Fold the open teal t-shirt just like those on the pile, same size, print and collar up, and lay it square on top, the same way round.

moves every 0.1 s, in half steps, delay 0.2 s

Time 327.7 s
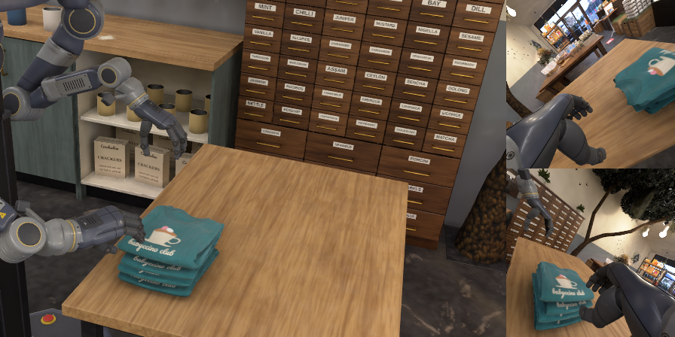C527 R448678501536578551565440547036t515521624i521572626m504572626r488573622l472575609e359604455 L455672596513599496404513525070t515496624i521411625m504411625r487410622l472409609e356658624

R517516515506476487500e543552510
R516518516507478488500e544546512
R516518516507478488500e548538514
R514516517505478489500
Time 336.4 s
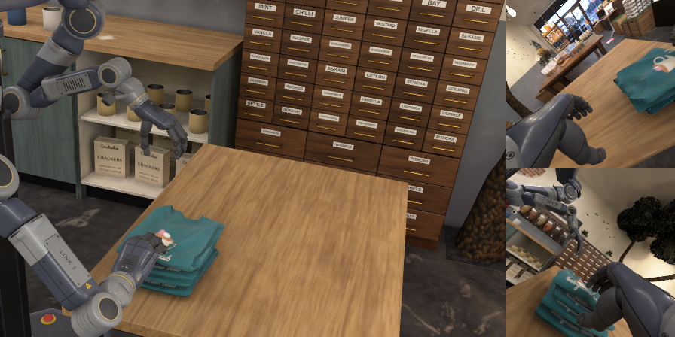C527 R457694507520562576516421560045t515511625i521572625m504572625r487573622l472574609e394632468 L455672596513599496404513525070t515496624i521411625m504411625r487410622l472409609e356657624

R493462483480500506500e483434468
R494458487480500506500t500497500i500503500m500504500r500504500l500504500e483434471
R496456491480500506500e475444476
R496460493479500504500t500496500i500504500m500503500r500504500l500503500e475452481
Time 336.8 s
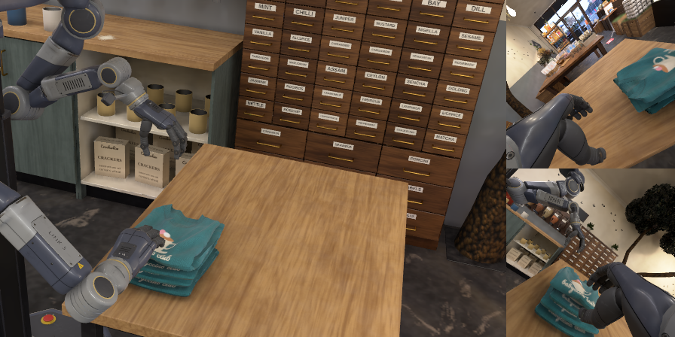C527 R456687502518572567519431570043t515518625i521576625m504576625r487576622l472578610e390620461 L455672596513599496404513525070t515496624i521411625m504411625r487410622l472409609e356657624

R497464495481500503500e481450486
R497474499486500504500
R498488501
hold
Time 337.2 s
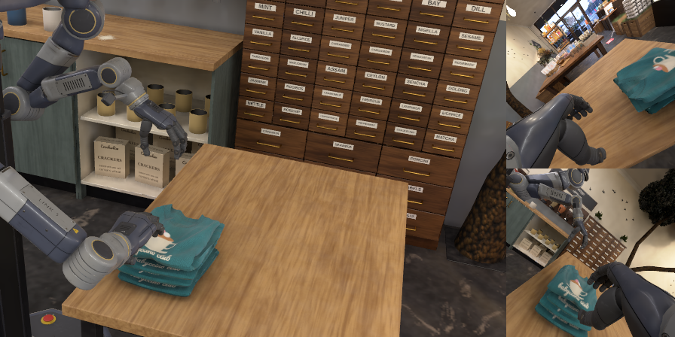C527 R455679500515582555521443580050t514514625i521580625m504580626r487580622l472582610e385608456 L455672596513599496404513525070t515496624i521411625m504411625r487410622l472409609e356657624

hold
hold
Lt505497501i500497500m500499500
Lt532480500i501485497m500489501r500496500l500499500
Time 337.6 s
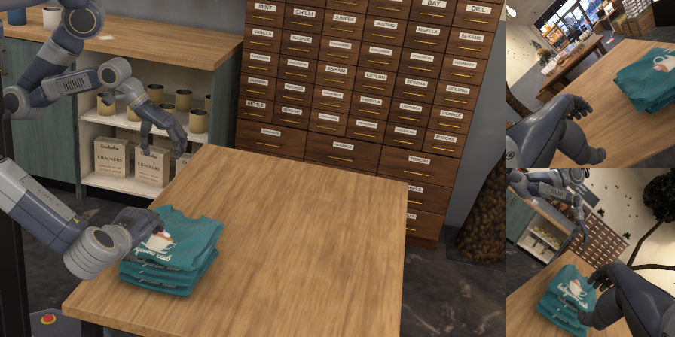C527 R455678499514584553522445581051t514514625i521581625m504580626r487581622l472582610e385606456 L455672596513599496404513525070t515496624i521411625m504411625r487410622l472409609e356657624

Lt553454487i503466488m500469498r499484498l498494497
Lt549433468i504457478m500454490r497465491l493482490
Lt516426455i504468480m500456481r496459484l490474483
Lt488443462m501470480r497469484l490474479
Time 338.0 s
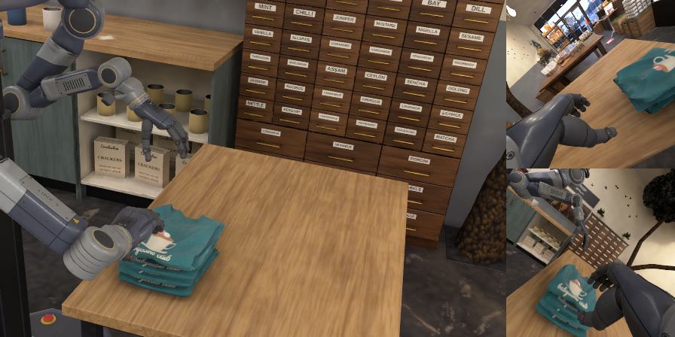C527 R455678499514584553522445581051t514514625i521581625m504580626r487581622l472582610e385606456 L455672596513599496404513525064t560466619i523385618m504388625r487399621l471407608e356657624

Li501491492r498485489
Lt491490493i501494494m500493493r499491491l497493492
Lt494497500r499493493
L499502498501500497500t496499501
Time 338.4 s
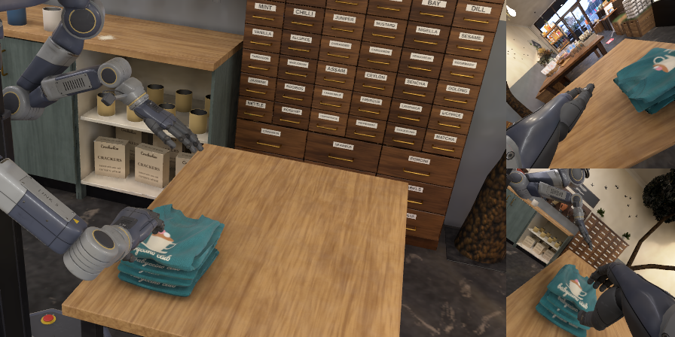C527 R455678499514584553522445581051t514514625i521581625m504580626r487581622l472582610e385606456 L455672596513599496404513525029t560398575i526358599m505349604r483361603l461380589e356657624

L502504492498500494500i500501500
L503506483497500492500t499499499l500498497
L504508478497500492500i500497496
L507510474497500488500
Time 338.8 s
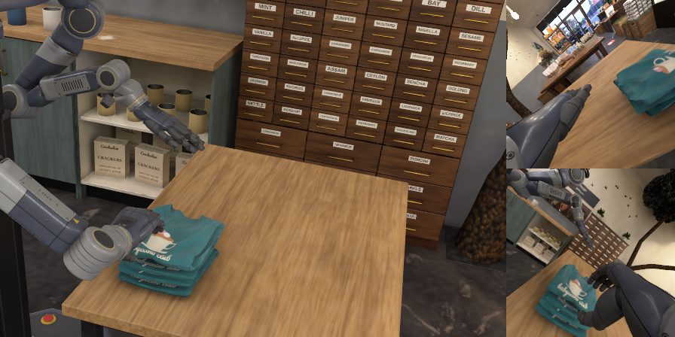C527 R455678499514584553522445581051t514514625i521581625m504580626r487581622l472582610e385606456 L456673595516599496405516525028t555397576i526360602m504347602r482355597l460380588e355656625

L507512471496500486500
L508514466496500486500e498500518
L512516463497500485500e506506520
L512518461496500483500
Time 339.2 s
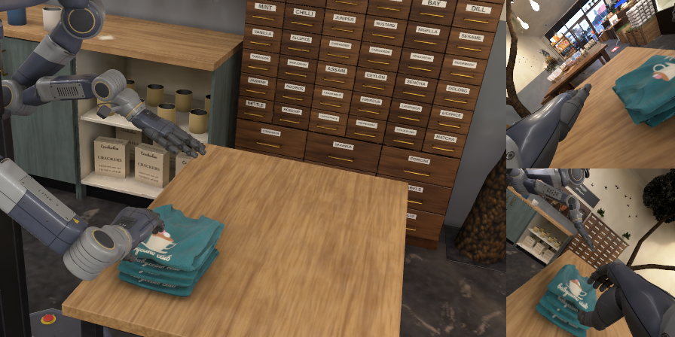C527 R455678499514584553522445581051t514514625i521581625m504580626r487581622l472582610e385606456 L458675588524597494406525525028t556396575i526360601m504347602r482355597l461380589e352654625

L513520458494500484500
L514522457494500484500e504504492
L516524456494502484500e511510495
L518524455494502484500e517512493
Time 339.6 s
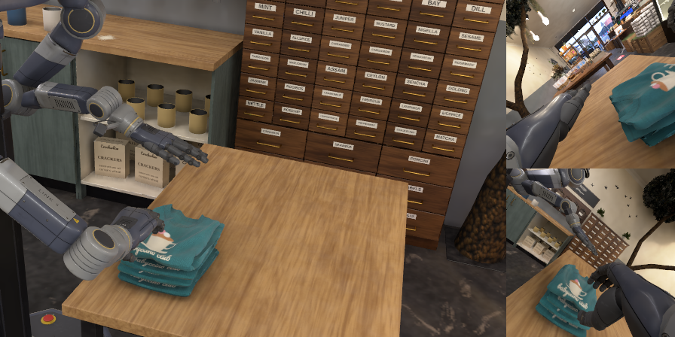C527 R455678499514584553522445581051t514514625i521581625m504580626r487581622l472582610e385606456 L462679578535593491410537524028t556396575i526359601m504347602r482355597l461380589e352655627

L518526455494500484500e527518497
L519528453496500486500e534522497
L522528454497500488500e536522486
L523530456498500489500e537520483
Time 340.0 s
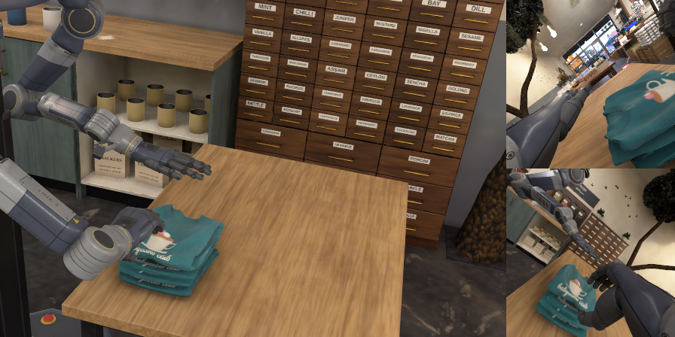C527 R455678499514584553522445581051t514514625i521581625m504580626r487581622l472582610e385606456 L466685567546588488415548523028t556396575i526359601m504347602r482355597l461380589e356657626

L522532457496500491500
L517532465
L513534472
L508536480
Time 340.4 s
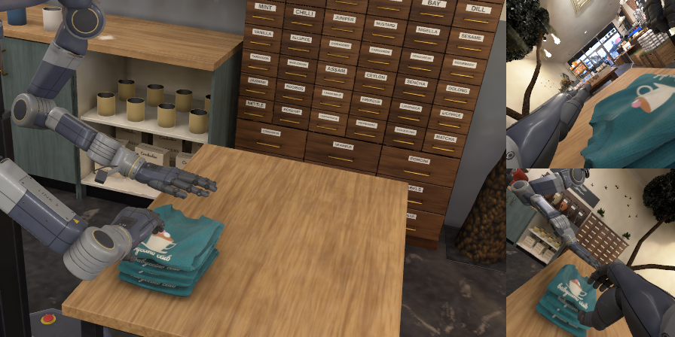C527 R455678499514584553522445581051t514514625i521581625m504580626r487581622l472582610e385606456 L472692557552584486419554522028t556396575i526359601m504347602r482355597l461380589e364662623

L504538488499500498500
L502538492
L501536494
L501534497
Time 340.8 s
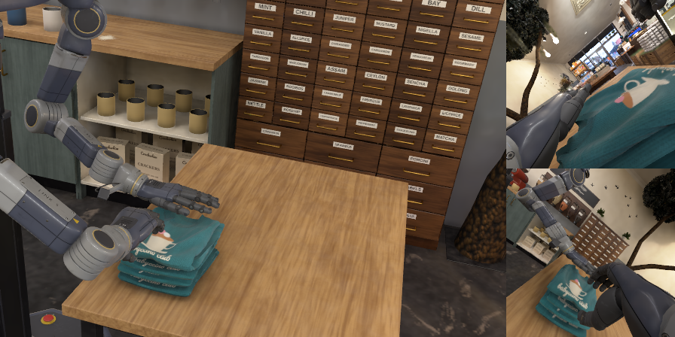C527 R455678499514584553522445581051t514514625i521581625m504580626r487581622l472582610e385606456 L474701552553584486419555522028t556396575i526359601m504347602r482355597l461380589e372665623

L498530501
L498524504
L497518502
L498512501e505502497
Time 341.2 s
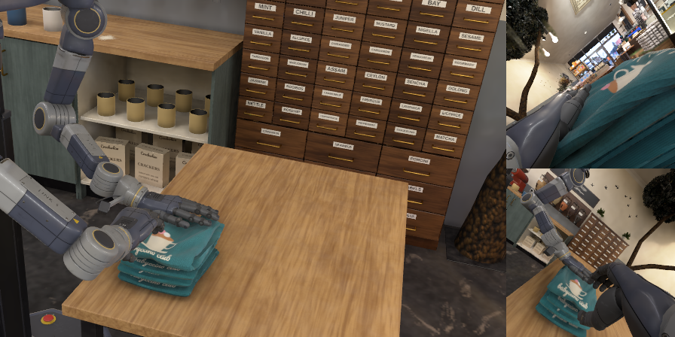C527 R455678499514584553522445581051t514514625i521581625m504580626r487581622l472582610e385606456 L474708551553584486419555522028t556396575i526359601m504347602r482355597l461380589e377667625

hold
L498502504
hold
hold
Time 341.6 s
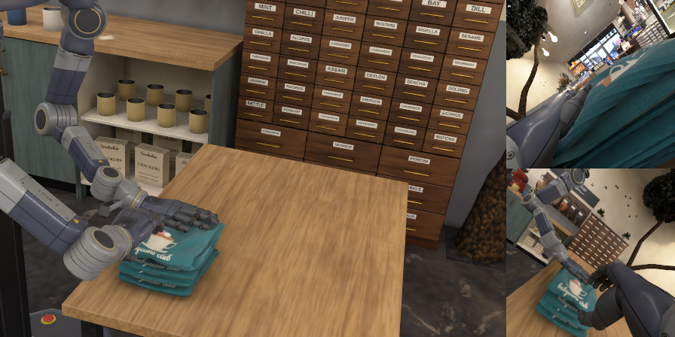C527 R455678499514584553522445581051t514514625i521581625m504580626r487581622l472582610e385606456 L474710551553584486419555522028t556396575i526359601m504347602r482355597l461380589e378668625

hold
L498500501
L498502501t499500499
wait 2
L499502503t501500500
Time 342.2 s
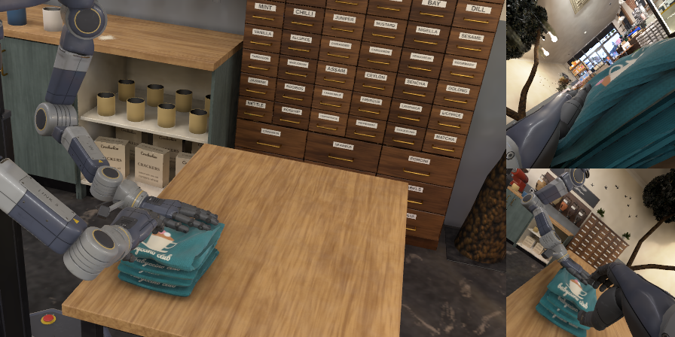C527 R455678499514584553522445581051t514514625i521581625m504580626r487581622l472582610e385606456 L474711551553584486419555522027t555396574i526359601m504347602r482355597l461380589e378668626

Lt500499500
Lt500500501
Lt500500501
Li500501500
